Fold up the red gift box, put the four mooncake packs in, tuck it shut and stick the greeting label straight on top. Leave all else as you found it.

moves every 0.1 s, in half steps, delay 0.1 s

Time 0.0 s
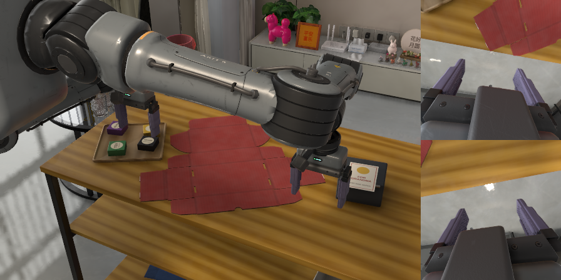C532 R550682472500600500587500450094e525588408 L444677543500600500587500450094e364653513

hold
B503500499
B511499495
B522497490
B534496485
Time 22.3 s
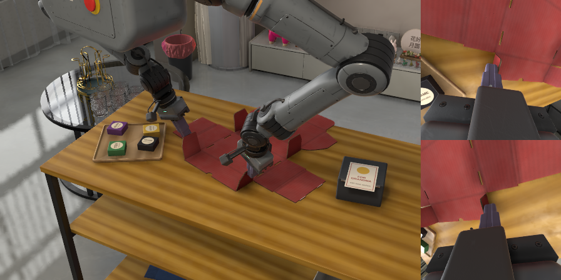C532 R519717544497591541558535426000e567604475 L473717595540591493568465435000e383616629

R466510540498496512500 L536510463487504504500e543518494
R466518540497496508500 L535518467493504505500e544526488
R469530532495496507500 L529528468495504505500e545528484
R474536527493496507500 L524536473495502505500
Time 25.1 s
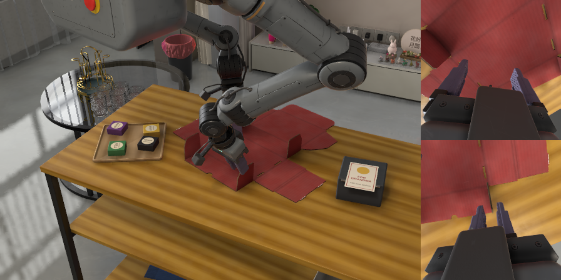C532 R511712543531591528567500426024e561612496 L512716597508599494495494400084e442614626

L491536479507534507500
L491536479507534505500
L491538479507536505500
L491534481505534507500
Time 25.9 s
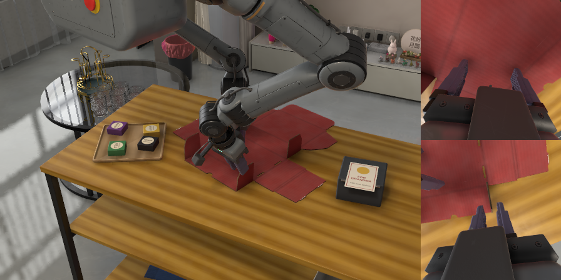C532 R511712543531591528567500426024e561612496 L509728591500600500456500410084e452616615

R505516505 L500508500
R511532512500500500496 L500518500
R508532513 L500522500
R504524513 L500520500
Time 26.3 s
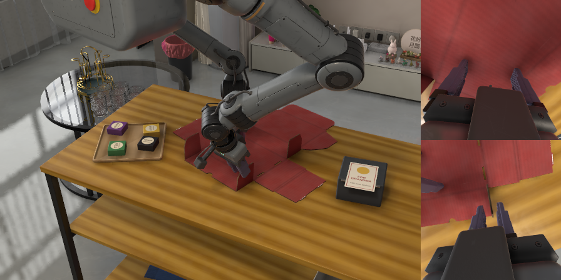C532 R512716545531591528567500426024e560613497 L509730591500600500457500410084e452617614

R503514506 L500520500
R502504500500500500496
R500500498500500500496
R500498498500500500496
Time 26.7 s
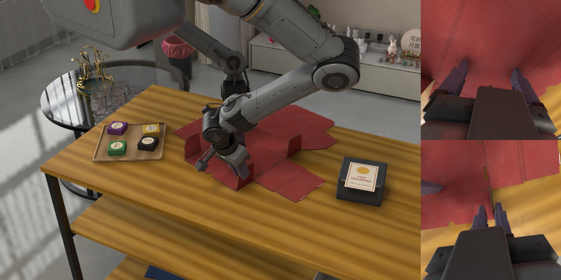C532 R512719546531591528567500426016e559614498 L509730591500600500457500410084e453617613

R502498498500500500496
R502498498500500500496
R502498498500500500497
R502498498500500500497
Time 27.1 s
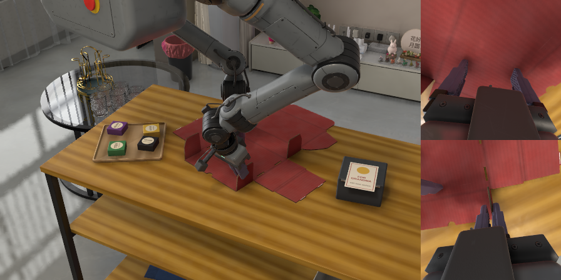C532 R512719546531591528567500426008e559614498 L509730591500600500457500410084e453617613

hold
R502500498500500500497
hold
R502498502498500502500
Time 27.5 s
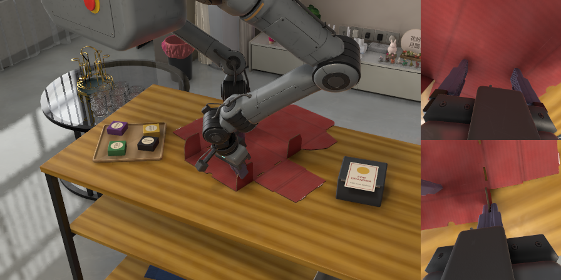C532 R512719546531591528567500426002e559614498 L509730591500600500457500410084e453617613

R507492509493500507500e504504472
R516486516488500514500e502506454
R523482523488500516506
R528482528490500515500
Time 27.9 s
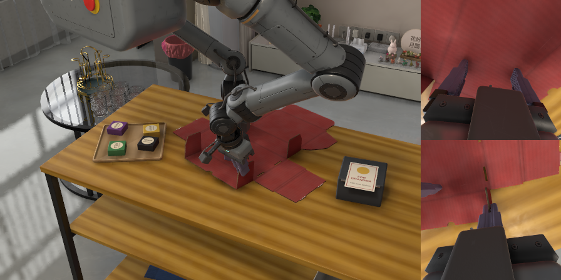C532 R514718547523595520568500426002e559615491 L509730591500600500457500410084e453617613

R534484533490500513500
R537488536490502513500
R533498535488502512500
R533506535488502512500
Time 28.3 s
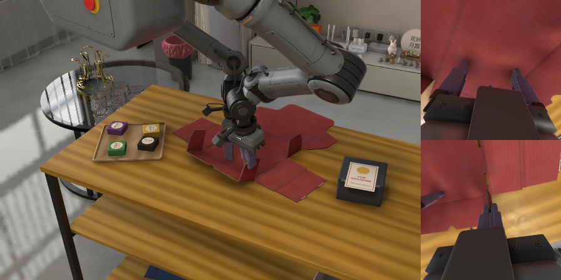C532 R519715552510599509568500427003e558616489 L509730591500600500457500410083e453617613

R532510531488502514500
R532516531488502514500
R530522528488504514500
R525528524488502514500
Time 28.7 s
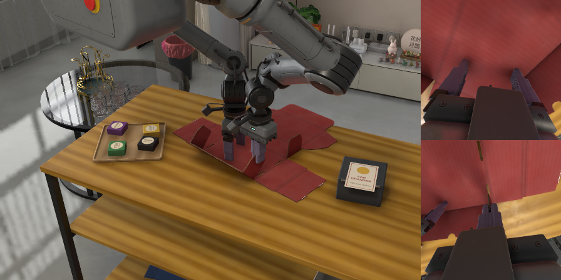C532 R525716558497600497568500427003e557616498 L509730591500600500457500410083e453617613

R523534521488502512500
R516534514488502512500
R505528505495504507500
R498520498500502500500
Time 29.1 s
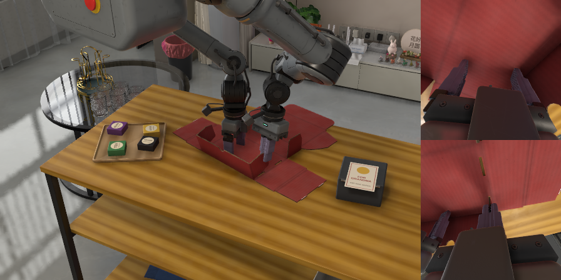C532 R530719563486598487568500427003e554615508 L509730591500600500457500410083e453617613

hold
hold
R493514491500502498510
R491514491500502500509
hold
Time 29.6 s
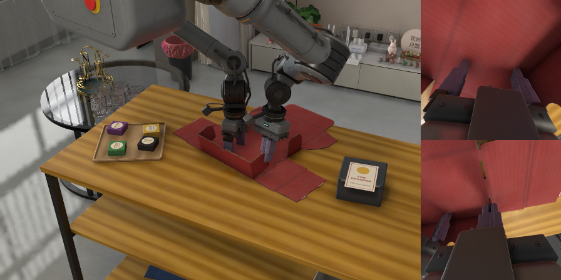C532 R531720563486598487568500426003e554616509 L509730591500600500457500410083e453617613

hold
R495508489500500498511
R510472503
R531434526
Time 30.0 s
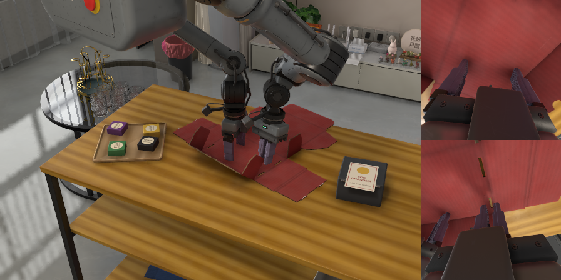C532 R529721562486598487568500426012e553616509 L509730591500600500457500410083e453617613

R547440541
R556464548e508468542
R565484554500500498500e499470552
R573496559503498496500
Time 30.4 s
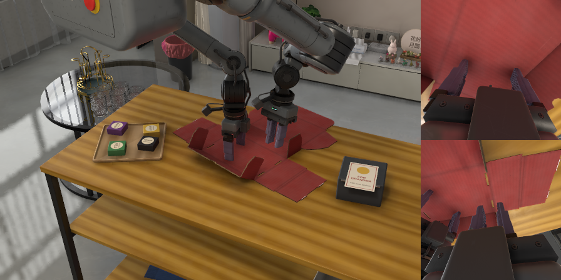C532 R539709570486598488567500426024e557610514 L509730591500600500457500410083e453617613

R574500561
R571502558502500498500
R551512541
R529522520501500496500
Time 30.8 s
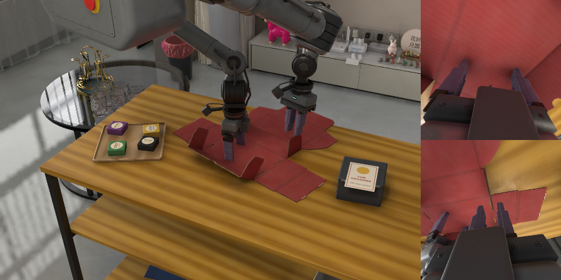C532 R554709584487599489568501427024e552605529 L509730591500600500457500410083e453617613

R513516508
hold
hold
R503502496500500500500
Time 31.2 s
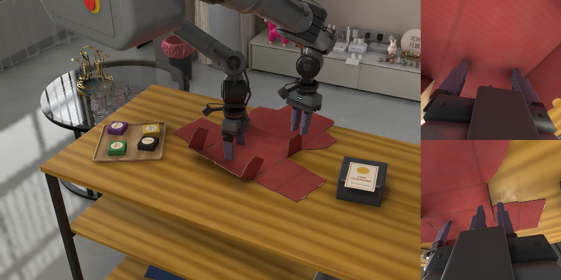C532 R558712587489599490568500427024e547604536 L509730591500600500457500410083e453617613

hold
R500500498
R500502498
R498516498
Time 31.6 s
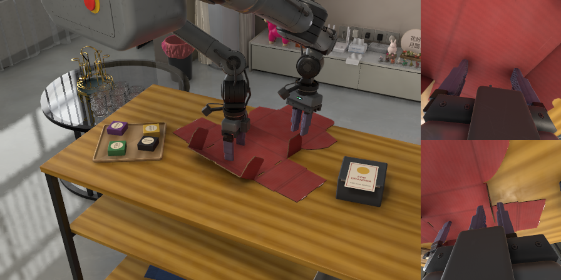C532 R558712587489599490568500427024e547604536 L509730591500600500457500410083e453617613

R494532497500500500496
R490538499
R494528501
R498512502
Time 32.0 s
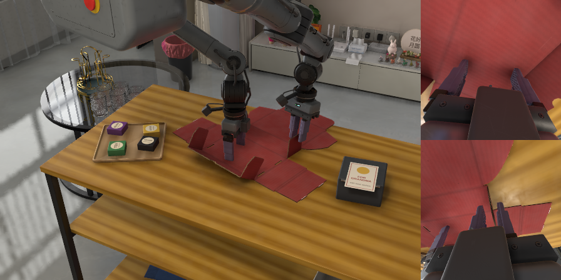C532 R557718587488599490568500427024e540606540 L509730591500600500457500410083e453617613

R502502500
hold
hold
R500500498500500500496
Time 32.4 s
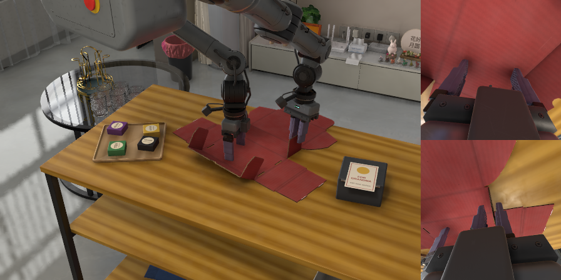C532 R557719587489599490568500427020e534606544 L509730591500600500457500410083e453617613

hold
R500500498500500500496
hold
R502500498500500500497
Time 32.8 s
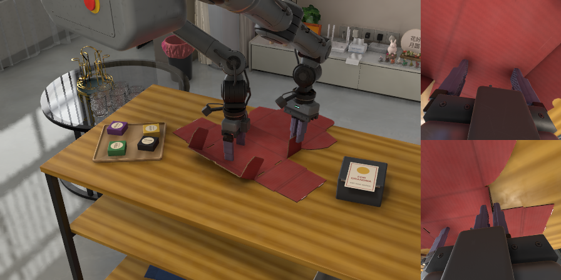C532 R556719587489599490568500427012e535606544 L509730591500600500457500410083e453617613

hold
R500500498500500500497
hold
R500500498500500500497
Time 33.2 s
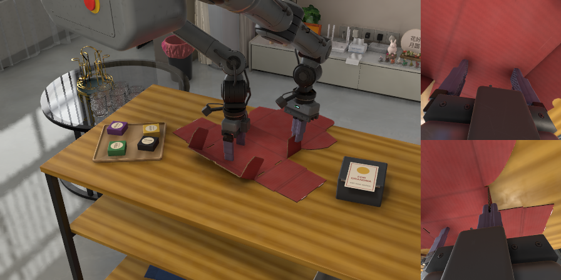C532 R557719587489599490568500427003e535606544 L509730591500600500457500410083e453617613

hold
hold
R495506495498500500506
R478516485498498502500
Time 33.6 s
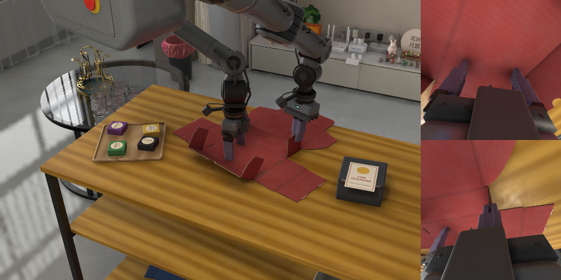C532 R557719587489599490568500427002e535606543 L509730591500600500457500410083e453617613

R478506485504498499500e573532413
R486494486511500493500e589542385
R486492484511500493500e556534405
R484490482506500497500e527522437
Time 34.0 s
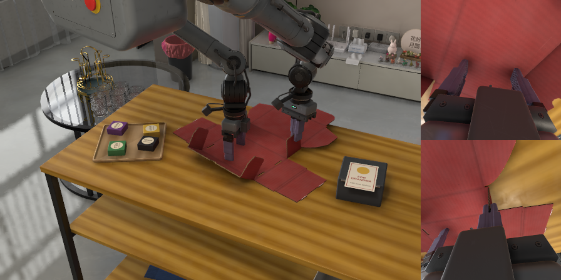C532 R556718586496600495568499427002e546611529 L509730591500600500457500410083e453617613

R477490477509500493500e523518435
R470488472512498489500
R466494469514498486500
R464500467516498486500
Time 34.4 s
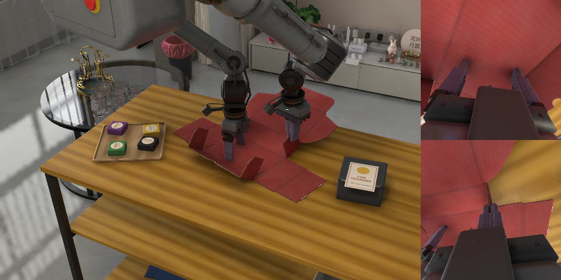C532 R552715583506600505568499426003e553615513 L509730591500600500457500410083e453617613

R463508464514498486500
R462516466514498486500
R460524466514498486500
R461530464514498486500
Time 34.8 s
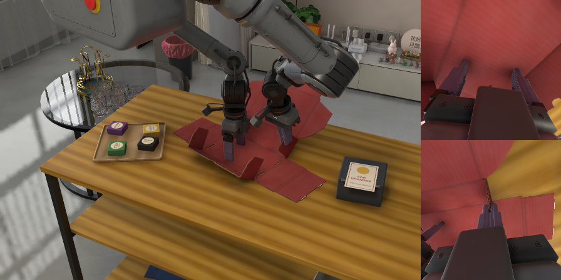C532 R547715578521596519567500426003e556617498 L509730591500600500457500410083e453617613

R461536464514496486500
R466538469516496486500
R468544469514496488500e502500502
R475544476512496488506
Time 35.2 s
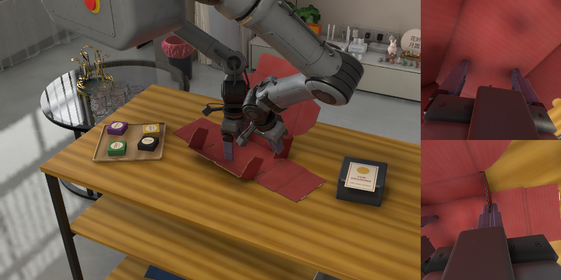C532 R540719572534589531567500426003e556618490 L509730591500600500457500410083e453617613

R493530489507498493500
hold
R508510503
hold
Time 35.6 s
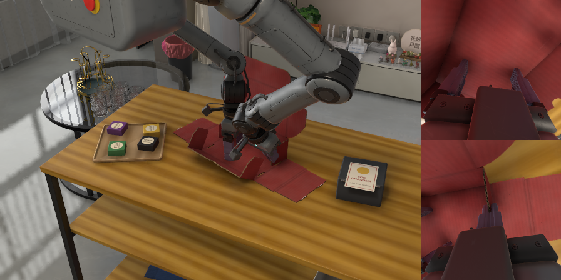C532 R537722569538585536568500427004e557618492 L509730591500600500457500410083e453617613

hold
hold
R506514501501500496492 L491480509500500500492
R504518499503500494500 L481440520e474474557
R502520500505500495500 L479414531e468460570
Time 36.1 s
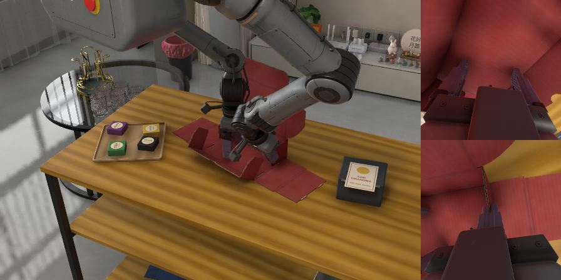C532 R537723568539584537568500427003e556618493 L508726591500600500456500410084e451617615

R506516501505500495500 L478416539e465462564
R506516501 L473436549498498500492e462468555
L470460556
L474494543500500502495
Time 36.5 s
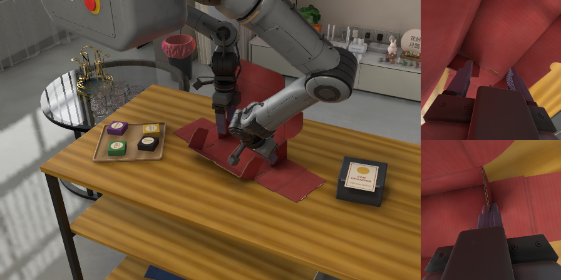C532 R536724568542582539568501426003e556618495 L502710601501600500457500410067e444609630

L483522524
L491532509
L495528505
L498518502
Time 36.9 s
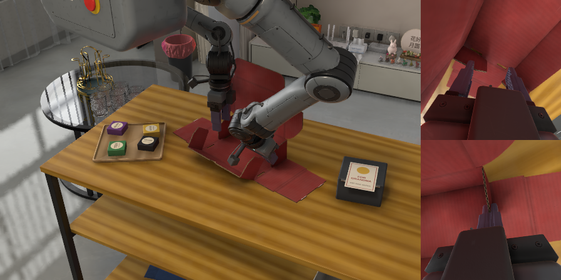C532 R536724568542582539568500426003e556618495 L499714606500600500457500410061e440608632

L498518500
hold
L498516500
R504516501498500500510
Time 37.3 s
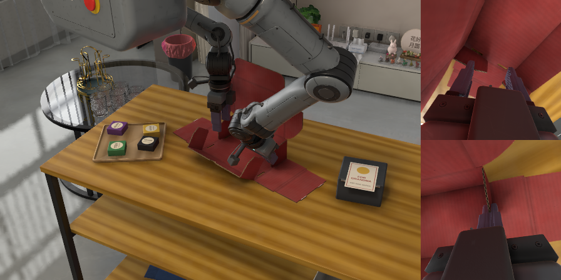C532 R536724568542582539568500426003e556618495 L499714606501600502457502410061e440609632

hold
hold
hold
R500498500500500500511
